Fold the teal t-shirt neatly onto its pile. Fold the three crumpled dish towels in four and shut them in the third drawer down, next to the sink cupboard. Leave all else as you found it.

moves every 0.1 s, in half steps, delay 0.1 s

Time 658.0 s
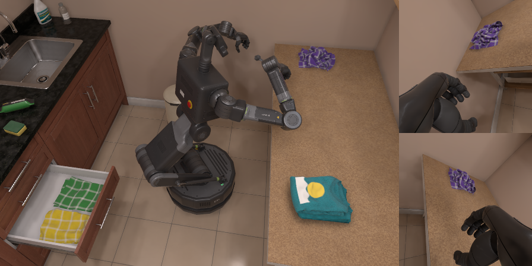C549 R605787591511599509575486565039t515520625i521574625m504574625r487574622l472577609e603787508 L563787668512599508415514450039t515480624i521426625m504426625r487426622l472423610e491781703

B524515422
B524515424
B522514427
B521513430
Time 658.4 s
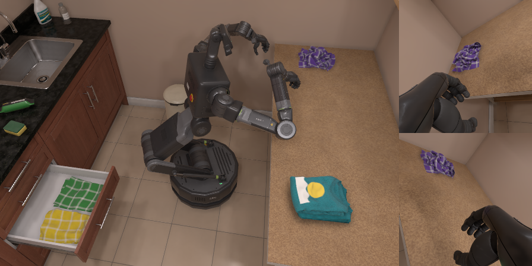C549 R614787573512599507588486545039t515520625i521574625m504574625r487574622l472577609e594787493 L591787657513599505405514471039t515480624i521426625m504426625r487426622l472423610e530781709

B519512437
B516511447
B514509456
B511507465
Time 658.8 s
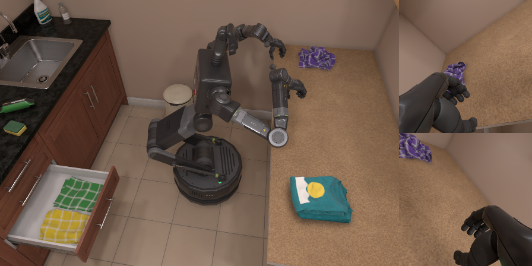C549 R618787558513599504595486529039t515520625i521574625m504574625r487574622l472577609e583787482 L611787645514599502402514488039t515480624i521426625m504426625r487426622l472423610e562781706

B507505476
B503503489
B503506496
B508518495
